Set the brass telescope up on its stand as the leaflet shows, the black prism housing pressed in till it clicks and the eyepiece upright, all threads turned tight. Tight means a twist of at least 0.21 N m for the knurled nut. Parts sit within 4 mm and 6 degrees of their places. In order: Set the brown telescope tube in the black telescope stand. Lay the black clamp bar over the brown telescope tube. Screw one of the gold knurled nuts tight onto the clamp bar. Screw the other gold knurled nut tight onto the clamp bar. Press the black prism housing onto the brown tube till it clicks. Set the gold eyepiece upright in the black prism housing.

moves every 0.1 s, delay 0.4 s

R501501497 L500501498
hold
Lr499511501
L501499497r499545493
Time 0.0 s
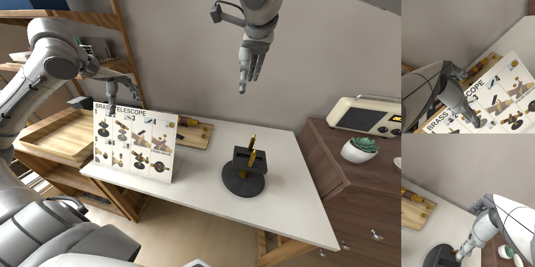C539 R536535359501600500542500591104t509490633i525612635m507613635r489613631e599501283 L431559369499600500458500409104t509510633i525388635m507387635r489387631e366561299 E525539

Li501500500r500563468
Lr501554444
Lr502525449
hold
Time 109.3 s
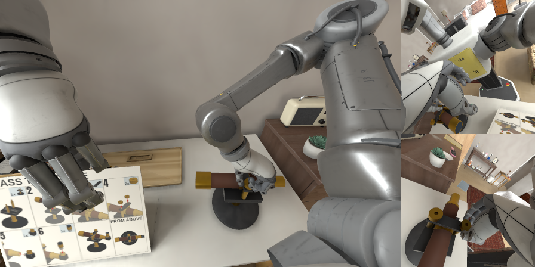C539 R537588304500600500597500477024t515530634i526572635m507568636r489544571e578503340 L456544280500600500435500576059t512486634i526411635m507411635r489456572e368518269 E479539

R500499499500504500500t501514497i499493499m500494498r500500497
R500500499500524500500t501516495i499492497m499493497r500500497
R500500500500545500500t501516495r500500497e537508491
R501500500500556501500t501518495i499489497m499491497r500500497
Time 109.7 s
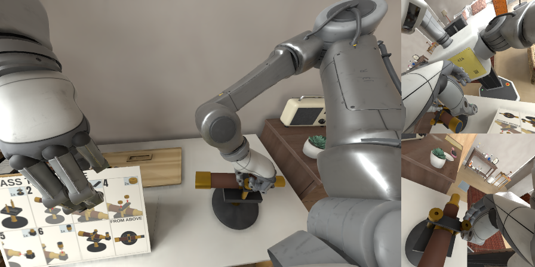C539 R537588304500600500597500477021t515532634i526571635m507567635r489544569e577503340 L456544280500600500435500576059t512486634i526411635m507411635r489456572e368518269 E479539

R502499500500557501500t501520494i498488497m500491497r500501497
R502499500500558500500t502523493i498487497m500491497r500501497e555511473
R502500500500557500500t502524492
R502500500500558500500t502524491r500501498
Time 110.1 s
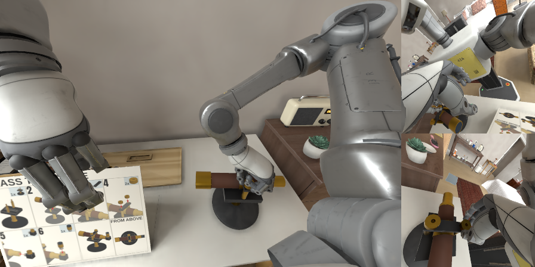C539 R536588304500600500578500437020t516533634i526571635m506566634r489544565e590506336 L456544280500600500435500576059t512486634i526411635m507411635r489456572e368518269 E479539

R503500499500558501500t502524492i498488496
R503500499500558501500t502524492r500501499
R503500498500556501500t501524492r500501499
R502500498500548500500t501524492m500489496
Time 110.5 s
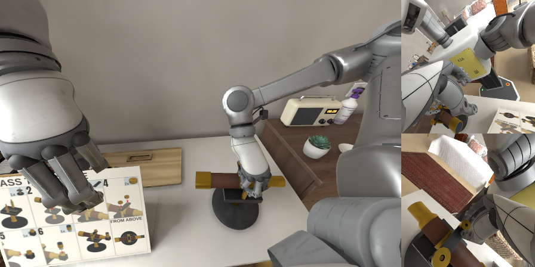C539 R536588304500600500504500400019t516532634i526569635m506565635r489545562e613511323 L456544280500600500435500576059t512486634i526411635m507411635r489456572e368518269 E479539

R502500497500537500500t501524491m500489495
R502499497500522501500t501524492
Rt501525492
Rt501524492i497490497m500487495
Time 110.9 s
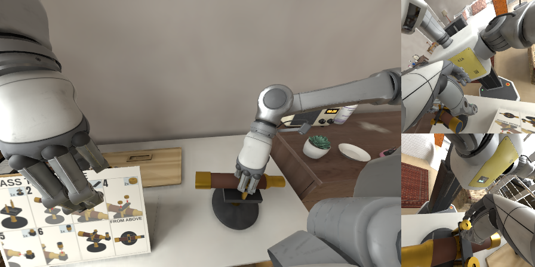C539 R536588304500600500430500429020t515532634i526569635m506567635r489546560e632519302 L456544280500600500435500576059t512486634i526411635m507411635r489456572e368518269 E479539

Rt501524492m500486494
Rt501518495i498492498m500489496
Rt500506499i500497499m500496499
R500500498t500499500i501500500m499500500
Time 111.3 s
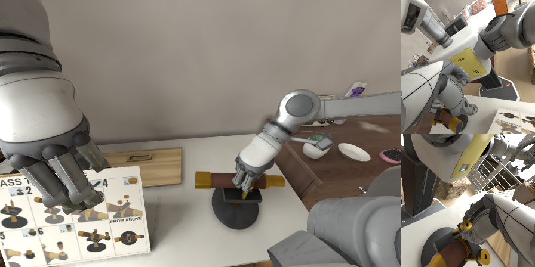C539 R537588304499600500414499450021t516532634i526569635m506569636r489546560e636521295 L456544280500600500435500576059t512486634i526411635m507411635r489456572e367518269 E479539

R500500498i500501500m500501500
Ri500501500
Rt500500499i500502500m500501500
Rt500498500i500503500m500503500
R499499499500500499500t499494500i500507500m500507499r500499503
R499499499500498499500t499491500i499509500m500510499r500498506
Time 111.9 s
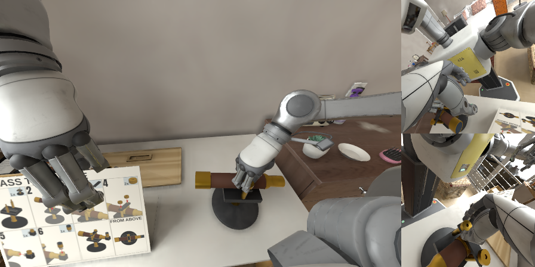C539 R537588304499600500414499450024t515530634i527570635m506571636r489546560e636521295 L456544280500600500435500576059t512486634i526411635m507411635r489456572e367518269 E479539

R499499499500487499500m500507499r500497507
R499499499500476500500r500498507
R498500499500471500500t500499500r500499505e477486532
R498500499500470500500
R499499498500469499500r500500502
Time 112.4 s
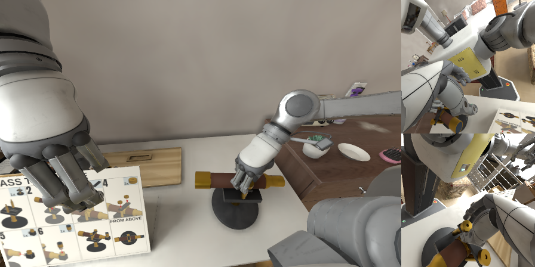C538 R537588304500600500414500449036t514525634i526577635m506577636r489545563e636521296 L456544280500600500435500576059t512486634i526411635m507411635r489456572e367518269 E479539

R500499498500470499500t500502500i500499500m500499500
R499499498500470500500t501505500i500495500m500495500
R499499498500472500500
R499500498500482500500t501504500i500495500m500495500
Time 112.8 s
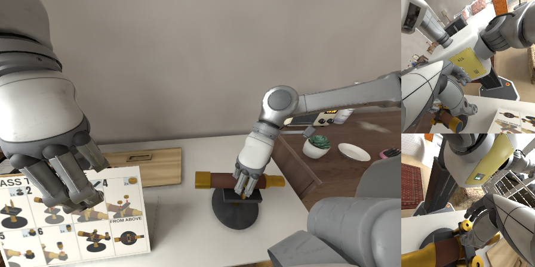C539 R536588304500600500445500416044t514521634i526580635m506581635r489543570e625515311 L456544280500600500435500576059t512486634i526411635m507411635r489456572e368518269 E479539

Rt501504500i500495500m500495500
Ri500495500m500495500
Rt501504500i500495500m500495500
Rt501504500i500495500m501495500
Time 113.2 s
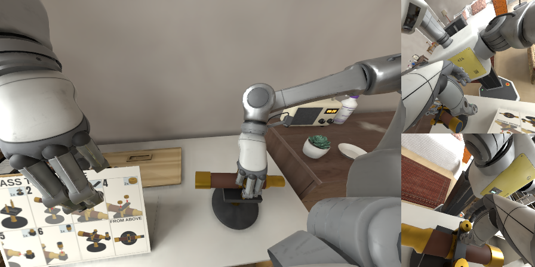C539 R536588304500600500484500401035t514525634i526576635m506576635r489543571e615512321 L456544280500600500435500576059t512486634i526411635m507411635r489456572e368518269 E479539

Rt501505500i500495500m501495500
R500500499t501505500i499500500m500495500
Rt500505499i499497499m500498499
Rt501514496i499493497m499494497r500501498
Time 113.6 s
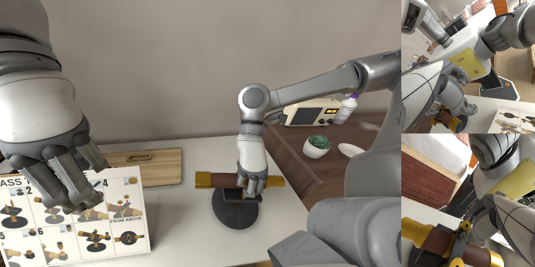C539 R536588304500600500487500401027t515527634i526570635m506570635r489543571e615512321 L456544280500600500435500576059t512486634i526411635m507411635r489456572e367518269 E479539

R500500499500504500500t502523492i499488496m499490495r500500497
R500500499500524500500t502526492i498487496m499489495r500500497e519503481
R501500499500543500500t502525492i498486496m500488495r500500497
R502499498500545500500t502524492i497486496m500490496r500500497
R500499499500537500500t502524492r500500497
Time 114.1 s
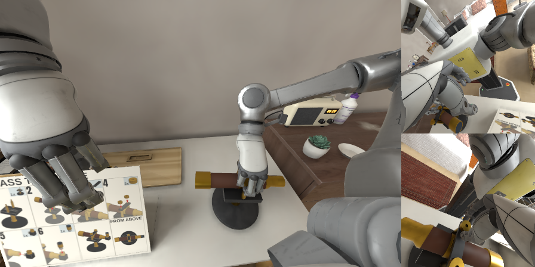C539 R536588304500600500487500401023t515529634i526569635m507568635r489543571e615512321 L456544280500600500435500576059t512486634i526411635m507411635r489456572e368518269 E479539

R499500500500522500500t502524492i497489496m500488495r500500497
Rt502524492r500501497
Rt502524492r500501497
Rt502524492r500501497
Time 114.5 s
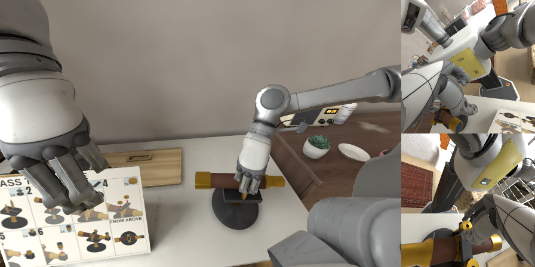C538 R536588304501600500443501418020t515531634i527566635m507567635r489544567e626516309 L456544280500600500435500576059t512486634i526411635m507411635r489456572e367518269 E479539

R500499499501503500500t502524492i496487496r500501498
R500500499501515500500t502524492
R500500499500526500500t502524492r500502499
R501499498500520501500t502524492
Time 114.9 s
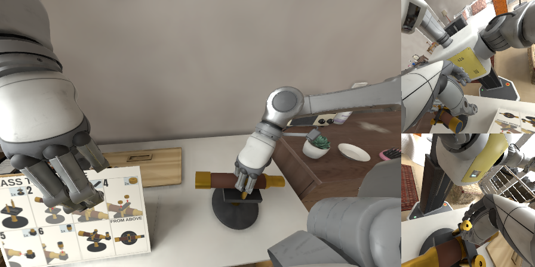C539 R536588304501600500429500430020t515531634i527567635m508567635r489544562e631518304 L456545280500600500435500576059t512486634i526411635m507411635r489456572e368518269 E479539

Rt502525492
R499500500t502524492
Rt502524492
Rt501519494i498491497m499490496
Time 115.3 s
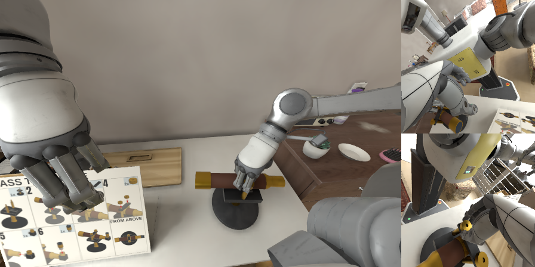C539 R536588304501600500416501445021t515530634i526567636m508568635r489546561e635520298 L456545280500600500435500576059t512486634i526411635m507411635r489456572e368518269 E479539

Rt500506499i499497499m500497499
Rt500499500i500501500m500501500
hold
Rt500499500i500501500
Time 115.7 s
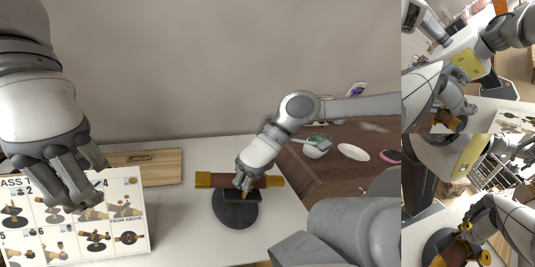C538 R536588304500600500413500451021t515530634i526567636m507569635r489547560e636521296 L456544280500600500435500576059t512486634i526411635m507411635r489456572e367518270 E479539

Ri500501500m500501500
R500498499t500498500i500503500m500503500
R499493500t499494500i499509500m500507500r500499503
R497487503500501500500t500499500i499504500m500502500r500498505
R487482512500503499500t500497500i499504500m500503500r500499506
R475481521500505499500t499496500i500504500m499504500r500499506
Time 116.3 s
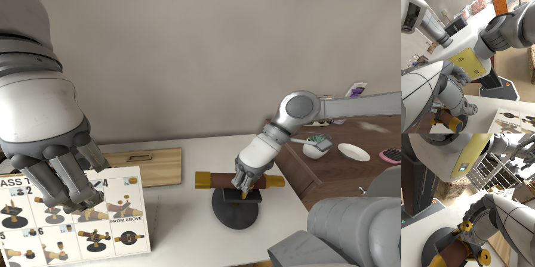C539 R536588304500600500413500451026t515528634i526570636m508571635r489547560e636521295 L456544280500600500435500576059t512486634i526411635m507411635r489456572e367518269 E479539

R460488527500506500500t499492500i500508500m499508500r500499505e467476542
R449495529501507500500t499492500i500508500m499509500r500498504
R443501527501508500500t499496500m500506500
R440504524501508501500
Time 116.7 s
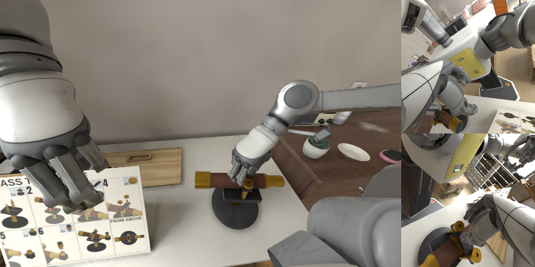C538 R531582310501600500411501454036t514524634i525576636m507576635r489545567e632517302 L456544280499600500435500576059t512486634i526411635m507411635r489456572e367518270 E479539

R440507521501508501500r500500501
R440509520501508501500
R439510519501509502500e437488531
R439510518501509502500
